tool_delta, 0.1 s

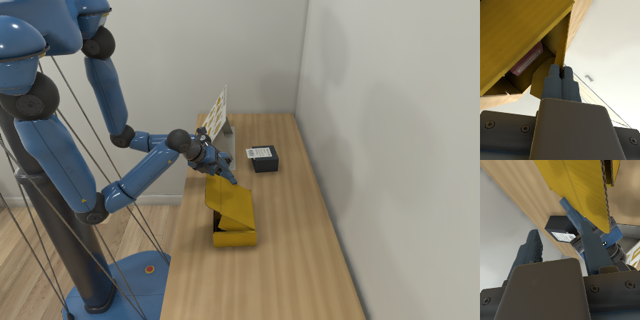R -73 675 888, 49 78 40, -87 45 18, 50. L -26 782 942, 57 38 -72, 57 -82 2, 4. Base. Camera 903, 0 58 81, 100 0 0

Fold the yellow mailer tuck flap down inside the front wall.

R501500501499500500500 L500500500500500500496 B500500500
